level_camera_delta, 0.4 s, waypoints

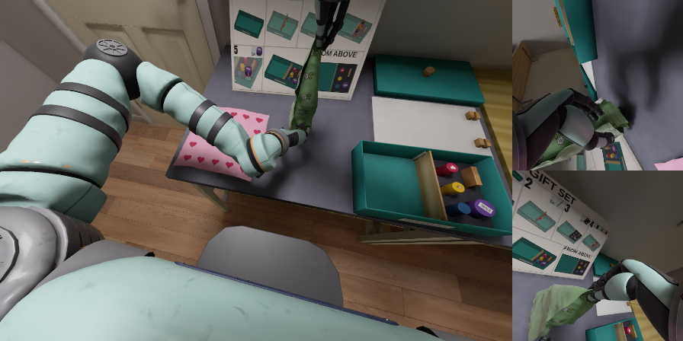R 120 214 371, 2 100 1, 76 -2 65, 0, tips 13 36 106, 18 43 106, 3 38 106. L 79 411 310, -2 55 84, -100 0 -3, 32, tips 13 -17 104, 17 -62 105, 4 -62 106. Base. Head 13 54. Camera 490, -4 91 40, 100 5 0

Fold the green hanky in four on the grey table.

R500500500t501517494i499488495m501496498 L502503523503500500501t500501501i500500500m500500500 B500500500
